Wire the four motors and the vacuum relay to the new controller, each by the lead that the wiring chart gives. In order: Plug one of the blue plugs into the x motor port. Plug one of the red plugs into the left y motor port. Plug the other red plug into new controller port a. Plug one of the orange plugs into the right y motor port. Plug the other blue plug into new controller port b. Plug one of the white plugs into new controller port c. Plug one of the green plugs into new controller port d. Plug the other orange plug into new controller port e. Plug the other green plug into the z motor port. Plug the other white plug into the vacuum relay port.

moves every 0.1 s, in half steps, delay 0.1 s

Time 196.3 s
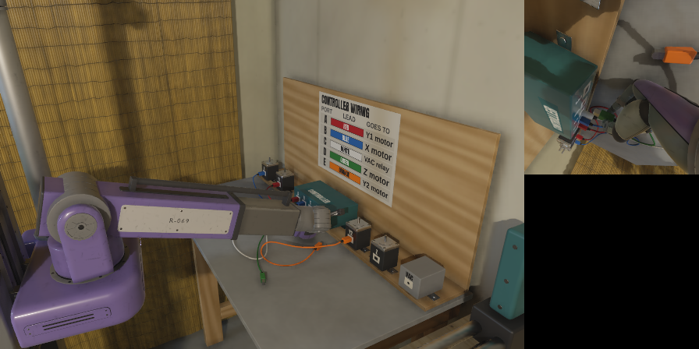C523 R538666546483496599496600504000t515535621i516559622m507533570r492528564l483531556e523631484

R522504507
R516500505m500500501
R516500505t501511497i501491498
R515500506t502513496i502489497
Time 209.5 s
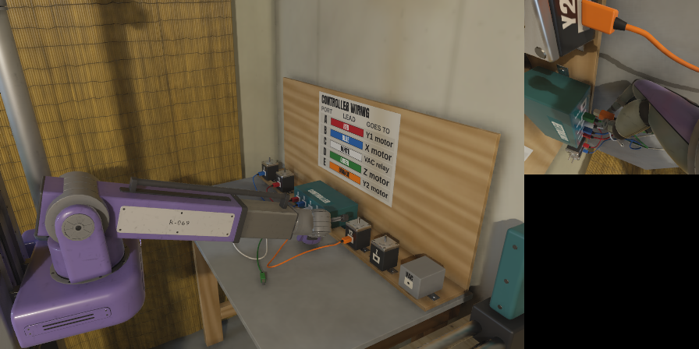C523 R541665535496500600495600500000t516537623i516561622m507533570r492529564l483531556e519628475

Rt501511496l501500502
Rt501510496i501493498m500500502
R502500499r499500500l501500503
R514502504501500497500i501491498m500500502
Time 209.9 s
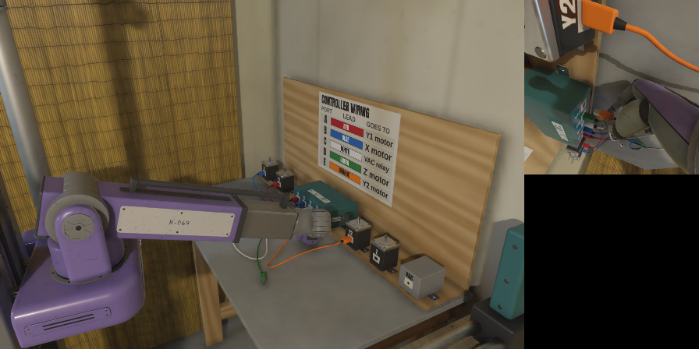C523 R541665535496500600495600500000t515537623i516562622m507533571r492529564l483531557e519628475

R524506509i501489498
R524504509501500497500t501509497m500500499r500500498l500500501
R520500508
R516496505t501511496m500500498r500500497l501500500
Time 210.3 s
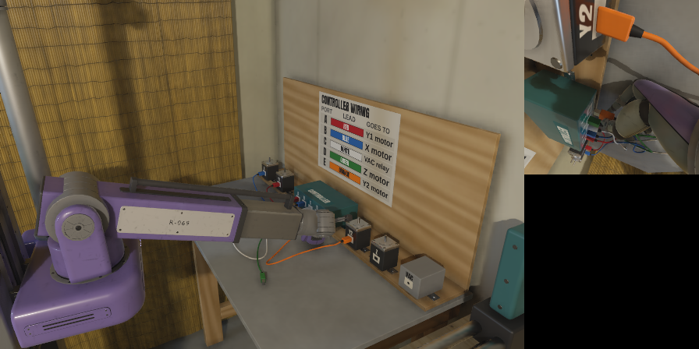C523 R545666537496499600497600501000t515537622i516561622m507533572r492529566l483531558e522630476

R515496506
R509496501
Rt502512496
R502498499t503514495i502488497l501500500
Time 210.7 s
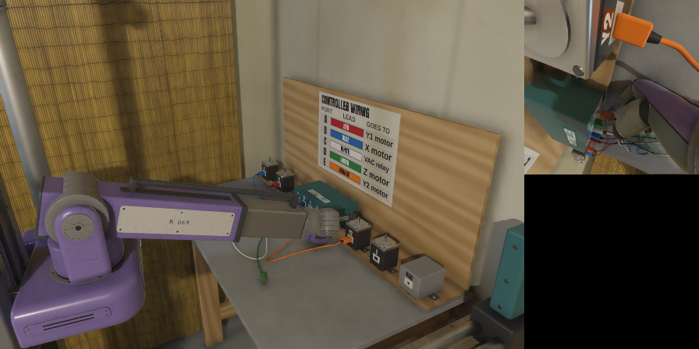C523 R547666538496499600497600501000t515537622i516561622m507533571r492529565l483531557e525630478

Rt503516494i502486496
Rt503518493i502484496m500500499
Rt503519492i503482495
Rt504524488i504476491
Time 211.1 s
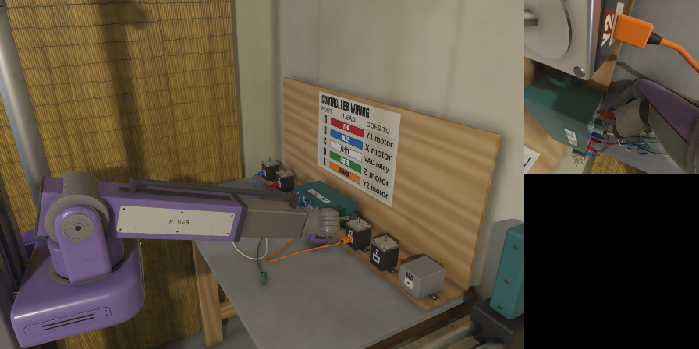C523 R548666538496499600497600501000t515538622i516561622m507533570r492529564l483531557e525630478

R501498502t506535480i507465484m500500501
R499498504t506536478i506462481
R502496506m501500500
R506494504m500500499
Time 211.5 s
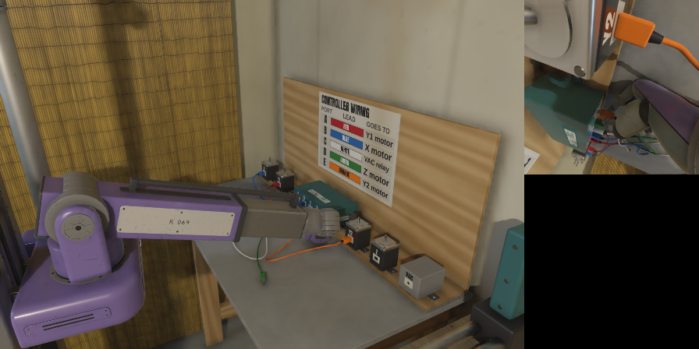C523 R548666539496499600497600501000t515539622i516561622m507533571r492529564l483531557e525630478

R510492505
R513492506
R515492507
R518494509
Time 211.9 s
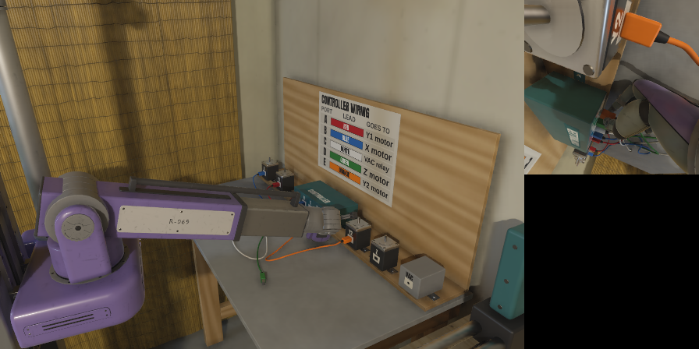C523 R549666539496499600497600500000t514540621i516562622m507533570r492529564l483531557e527629479

R516494509
R515492507
hold
R510494505
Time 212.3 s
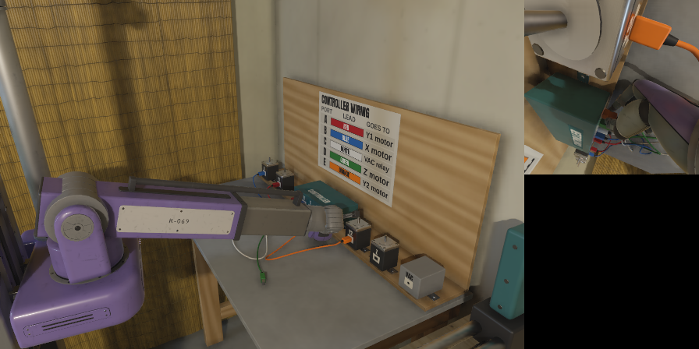C523 R550665540495500600496600500000t512542620i515564622m507533570r492529564l483531557e528629480

R503496503
R496496499
R496498499
R496498499
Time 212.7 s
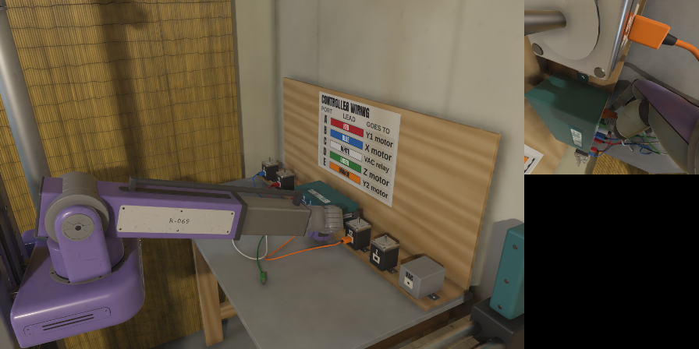C523 R550665540496500600497600500000t513542620i516564623m507533570r492529564l483531557e528629479

Rt507533480
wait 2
Rt503518491i503478493r500500499
R500498500t501500500i500501500r500500501l499500500
Rt500499500r499500500l499500500
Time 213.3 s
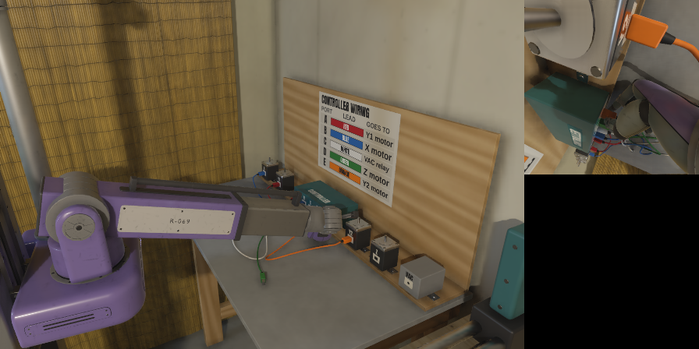C523 R550665540496499600497600501000t513541621i516564623m507533570r492529564l483531557e527629479

Rr500500499l501500500
R497500499t501500500i500499500r500500499l501500500
Rt501499500i500501500
Rt501495499i500504500m500500501r500500501l500500501
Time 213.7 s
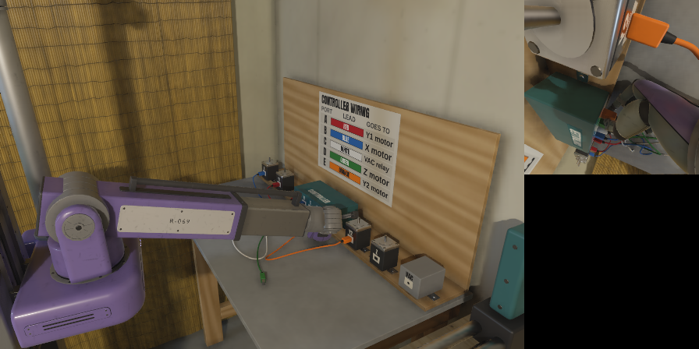C523 R549666540496499600497600501000t513539621i516566623m507533570r492529564l483531556e527629479

Rt501488500i500506500m500500503r500501507l500500506
Rt501488500i499504500m500502510r500501506l501499507
Rt500493501i499501500m500501507l500501507
Rt500498501i499499500m499502510r499501503l500501504
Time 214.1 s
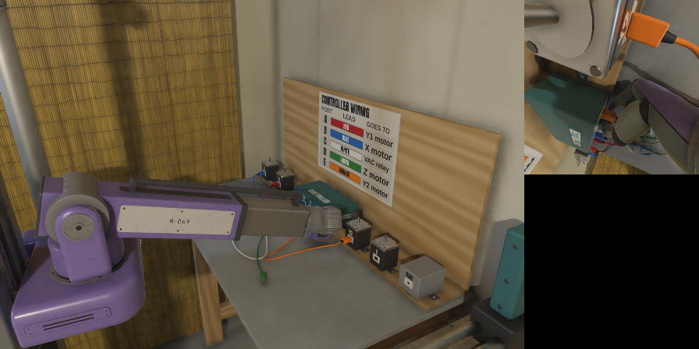C523 R549666540496499600497600501010t515528621i515571623m507533576r492529570l483530562e527629479

Ri500497500m499502507r499501503l500501503
R499498498m500502507r499501503l500501502
R501500497m500501503r500501503l500501502
R502500493i500499500m500501502r500501503l500501502
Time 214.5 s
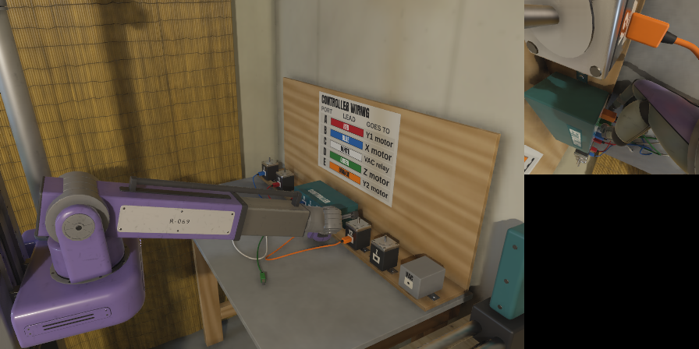C523 R550666540496499600497600501010t514527622i515569623m506536586r491531575l482531566e527630479

R500498483l500501502
R500494470r500500502l500501504
R500486458
R501468460499492492500l500500502
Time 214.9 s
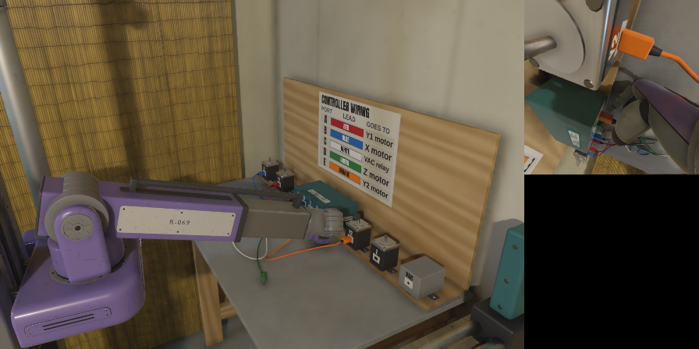C523 R550665536496499600497600501010t514527622i515568623m506536586r491531578l482532569e527629477

R499448473498480475500
R493442479495468461500
R483450474494458453500
R477466470493452449500
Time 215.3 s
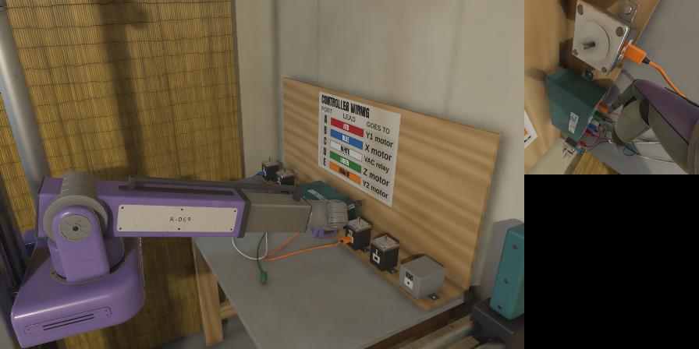C523 R549656529479504598517599499010t514527622i515568623m506536586r491531578l482532570e528621471

R471482466493448449500
R470490468494446451500
R471494472494444451500
R473494476493442454500
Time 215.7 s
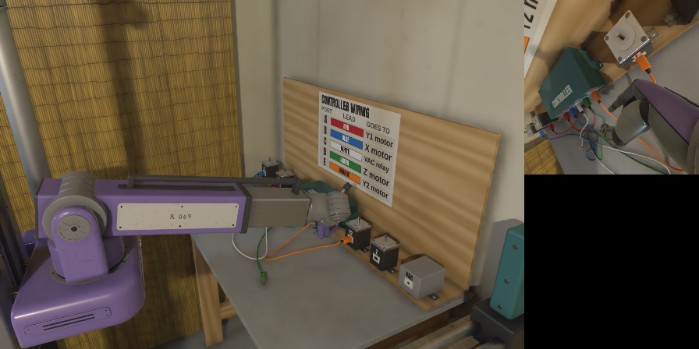C523 R542653522449522583550586508010t514527622i515568623m506536586r491531578l482532570e528614468

R473492476493442456500
R473492476494440458500
R471494476496438459500
R473494478497438461500
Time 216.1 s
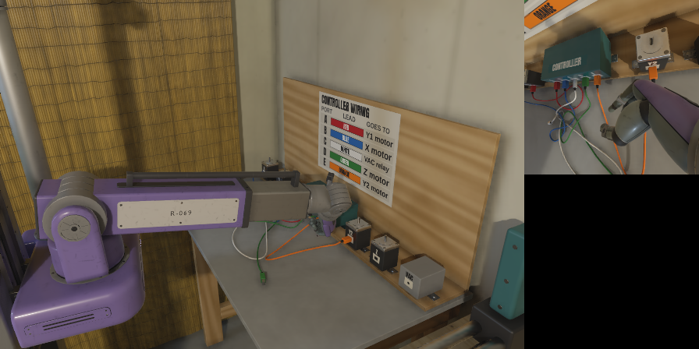C523 R536653516430546554568567531010t514527622i515568623m506536586r491531578l482532570e528609468

R474494479496436463500
R474496479496436463500
R474496479498436463500
R471494478498436465500
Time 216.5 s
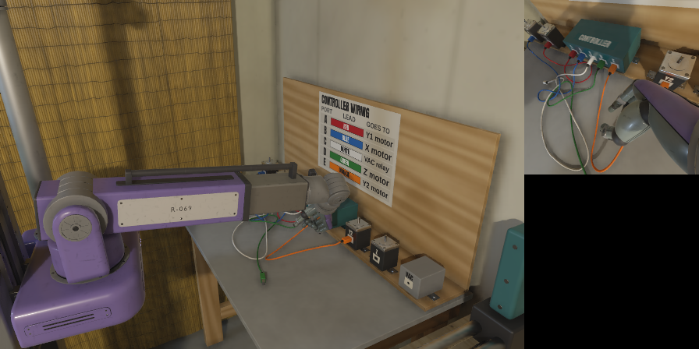C523 R531653511428567519563549560010t514527622i515568623m506536586r491531578l482532570e527604471

R469494479498436465500
R468494479500436464500
R467492478500436462500
R466496476500438462500
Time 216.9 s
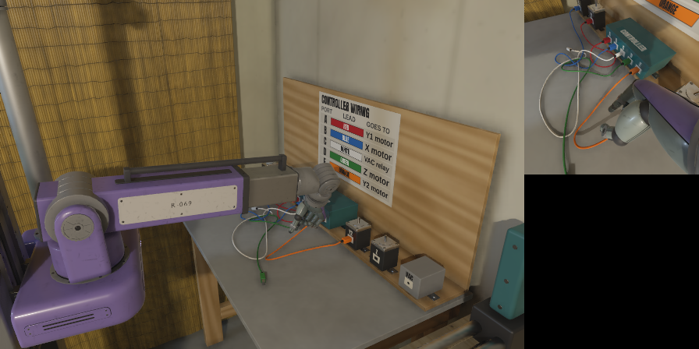C523 R525653505448585489539535585010t514527622i515568623m506536586r491531578l482532570e521600474

R464500476498438463500
R466500474498436465500
R466498474496434465500
R467500471494434470500
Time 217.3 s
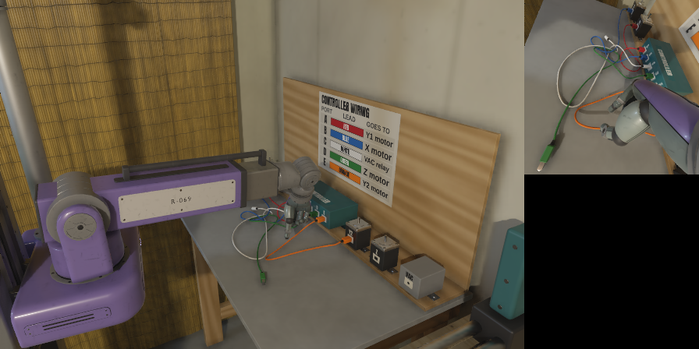C523 R518653499488595470500530595010t514527622i515568623m506536586r491531578l482532570e506595475

R465504472492432475500
R465506472490430482500
R466506469488428489500
R468506469486428496500
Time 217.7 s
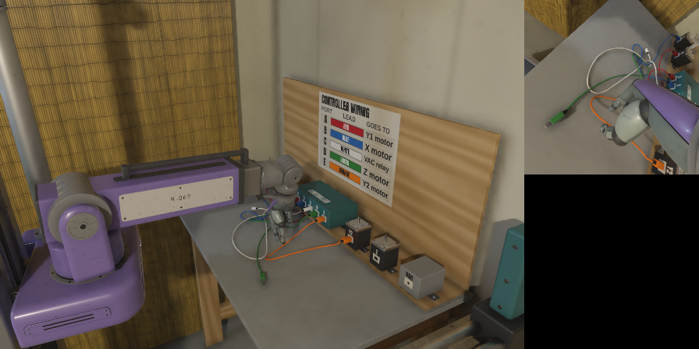C523 R513654494515593466464538585010t514527622i515568623m506536586r491531578l482532570e498595475

R468506469484430503500
R469508471483430512500
R471508472481432519500
R474512469481434526500
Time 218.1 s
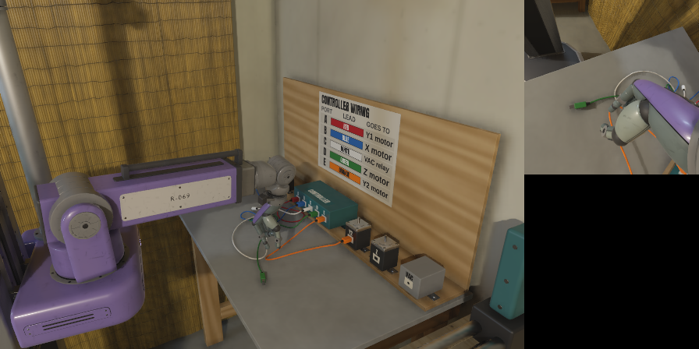C523 R506656488530590468426543551010t514527622i515568623m506536586r491531578l482532570e494596478

R474516469483436531500
R475522471486440534500
R476526474490446531500
R483526482494460525500
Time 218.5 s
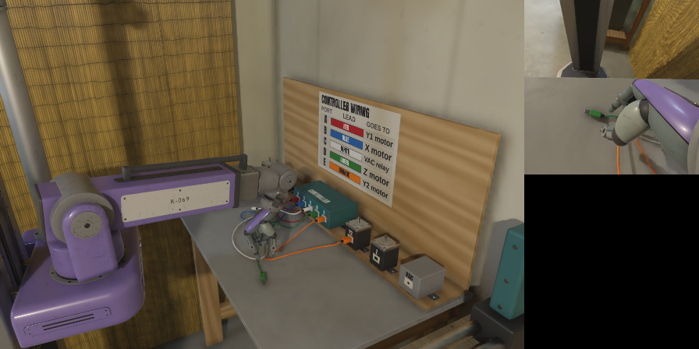C523 R501660482525592471404528507010t514527622i515568623m506536586r491531578l482532570e495602483

R490520491495474516500
R498512494499486509500
R499506498
hold
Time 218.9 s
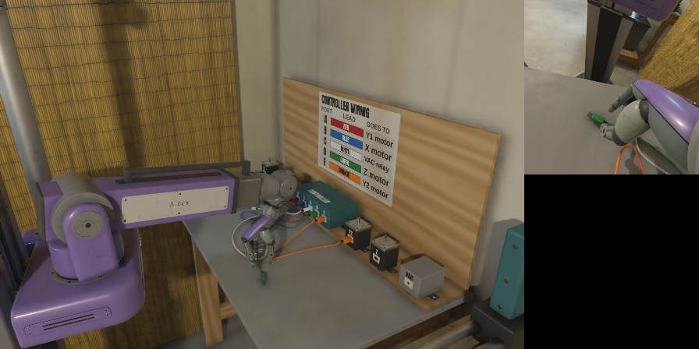C523 R499664480520594473402518489010t514527622i515568623m506536586r491531578l482532570e496608486

hold
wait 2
R502512487500504500500
R504524475498506501500
R504532480
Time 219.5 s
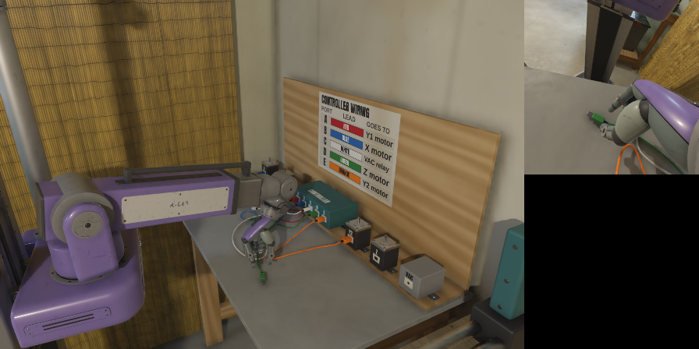C523 R499665480520594473402518490010t514527622i515568623m506536586r491531578l482532570e497609485

R501532491500502500500
R499526498
R500516500
R499508498
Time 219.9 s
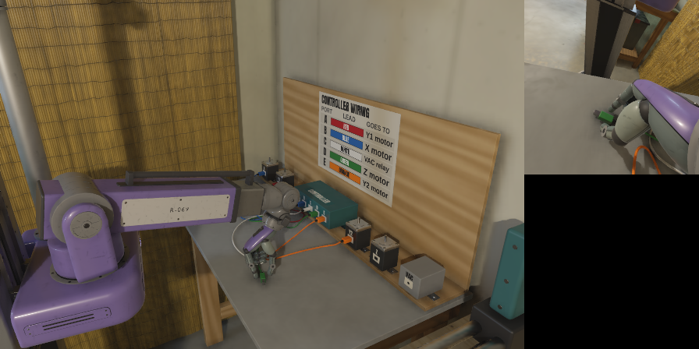C523 R499672477519594472402517492010t514527622i515568623m506536586r491531578l482532570e498615483

hold
hold
hold
Rt501504500i501496500
Rt501505500i501494499
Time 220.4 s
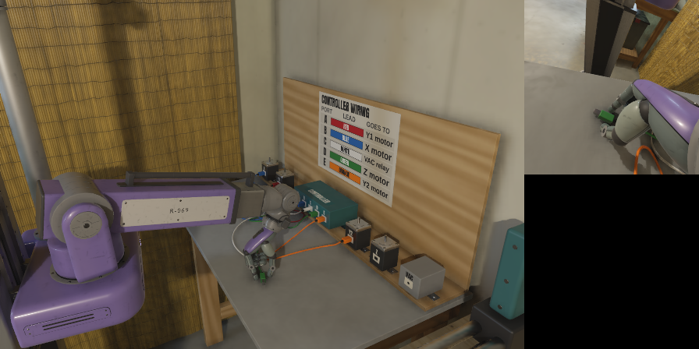C523 R499673477519594472402517492010t514527622i515567623m506536586r491531578l482532570e498615483

Rt500505500
Rt500505500
Rt500504500i499502500
Rt500504500
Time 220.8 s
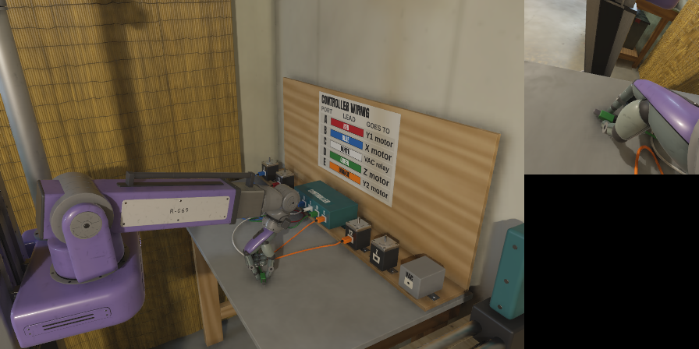C523 R499673477519594472402517492001t515533622i516562622m506536586r491531578l482532570e498615483

Rt500504500i499502501
Ri500502501
Ri500500501
R499498498t500500499i501497500
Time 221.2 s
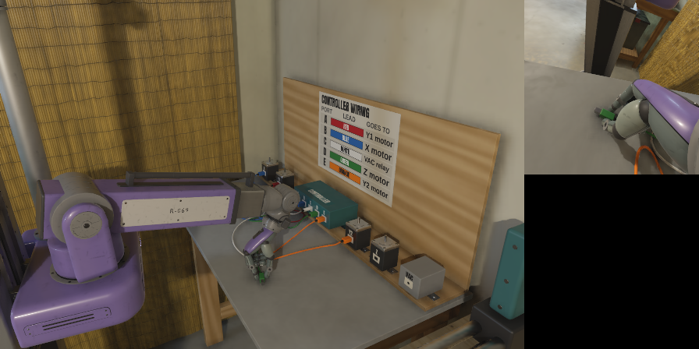C523 R499673477519594472402517492000t515537622i515565623m506536586r491531578l482532570e498615483

Ri501495499
Rt500503499i500497500
Rt501512496i501492498m500499498r500499497l501500499
Rt502519492i502485496m500498496r500499496l501499496
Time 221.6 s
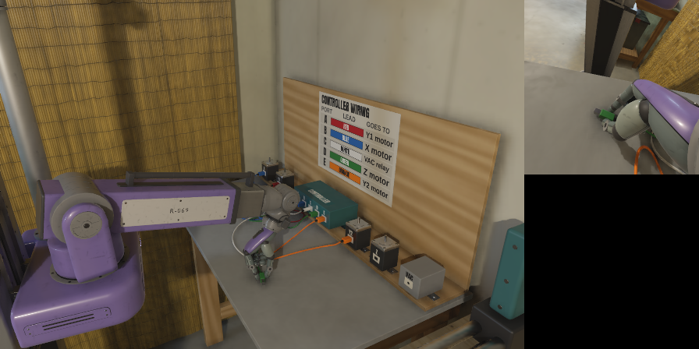C523 R499673477519594472402517492000t515537622i516563622m506536586r491531578l482532570e498615483

Rt503519492i503481495m500498496r500499496l502499496
Rm500498496r500499496l502499496
Rt502517493m500498496r500499496l502500496
R499496498m501499496r500499496l501499496
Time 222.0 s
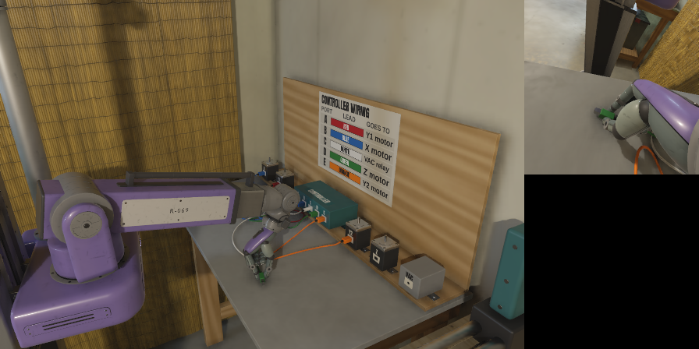C523 R499673477519594472402517492000t516539621i516562622m506534582r492530574l483531565e498615483

R501494497m501499496r500499496l501499496
R501488497m500499496r500499496l500499496
R499478498i502483495m500499496r500499496
R499470498m500499496r500499496l500501498
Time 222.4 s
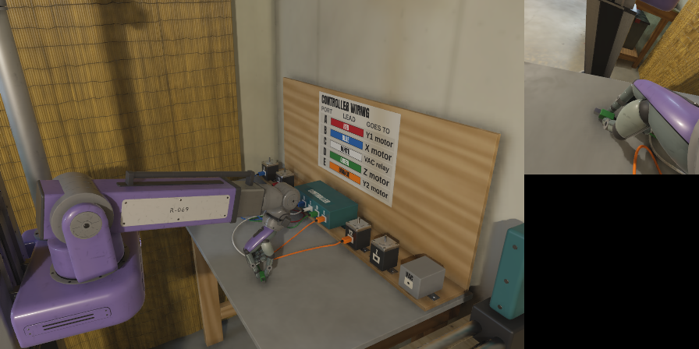C523 R499670477519594472402517492000t515538622i516561622m507533577r492529569l484530559e498613483

R499466498m500499496r500500496
R499468498m500499496l500501499
R497474499
R497482499m500500497r500500497
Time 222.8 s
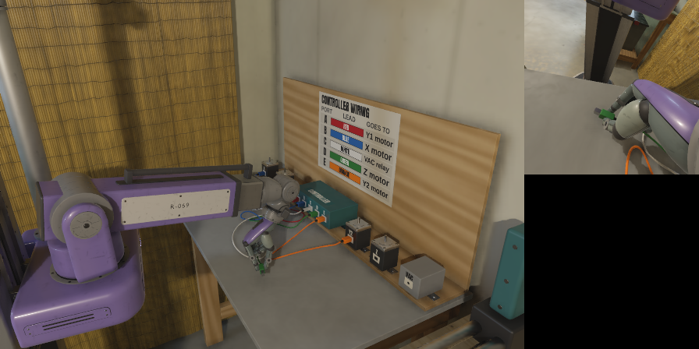C523 R499664477519594472402517492000t515538622i516561622m507532572r492528566l483531557e497609483

hold
hold
hold
R519488476
R537478455501504497500
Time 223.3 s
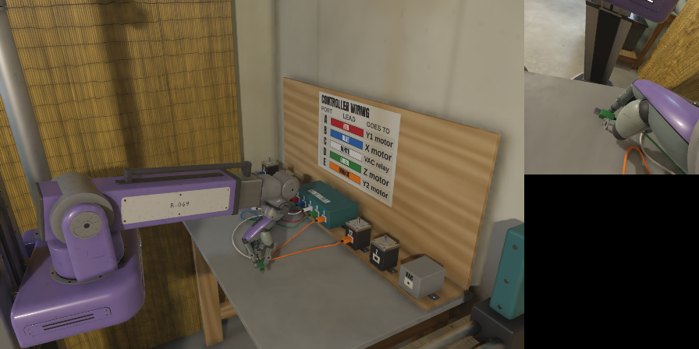C523 R499663477519594472402517492000t515538622i516561622m507532570r492528565l483531557e497607483

R546474450502520489500
R544478457502540480500
R545482465502554474500
R545484472502560474500
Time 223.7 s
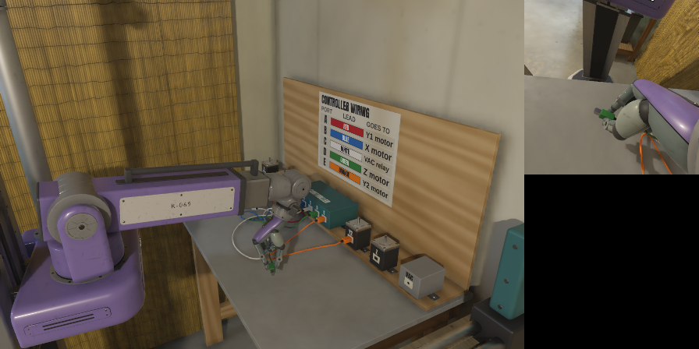C523 R509658468522593469404527512000t515538622i516561622m507532570r492528565l483531557e505601470

R544484474505564473500
R542486475507562472500
R538486474509562471500
R536486475512562473500
